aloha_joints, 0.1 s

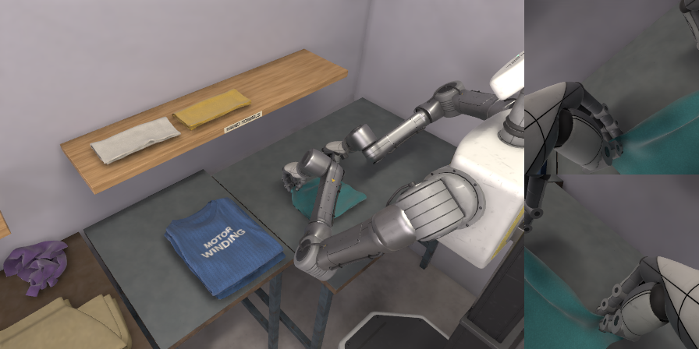R joints 55 44 -89 104 20 -63 93, 629 -127 64, -2 0 -100, 100 5 -2, 0, tips 17 40 136, 29 52 135, 8 56 137, -11 52 131. L joints 30 17 -47 96 5 -78 52, 637 55 67, -1 -1 -100, -100 9 1, 1, tips 17 -43 132, 25 -59 135, 7 -59 135, -11 -54 132. Torso joints 812. Base. Camera -128 865 1139, 57 -48 -67, -64 -77 0
[0.517, 0.299, -0.821, 1.670, 0.095, -1.354, 0.911, 0.01, 0.017, -0.043, 0.132, 0.025, -0.059, 0.135, 0.007, -0.059, 0.135, -0.011, -0.054, 0.132, 0.960, 0.776, -1.547, 1.822, 0.349, -1.098, 1.615, 0.00, 0.017, 0.040, 0.136, 0.029, 0.052, 0.135, 0.008, 0.056, 0.137, -0.011, 0.052, 0.131, 0.812, 0.000, 0.000, 0.000]

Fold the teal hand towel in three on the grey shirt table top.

[0.505, 0.313, -0.832, 1.721, 0.082, -1.379, 0.926, 0.00, 0.018, -0.060, 0.125, 0.022, -0.048, 0.131, 0.006, -0.052, 0.132, -0.011, -0.055, 0.132, 0.948, 0.795, -1.542, 1.862, 0.318, -1.113, 1.633, 0.00, 0.020, 0.068, 0.124, 0.021, 0.038, 0.129, 0.006, 0.045, 0.132, -0.011, 0.052, 0.131, 0.813, 0.000, 0.000, 0.000]
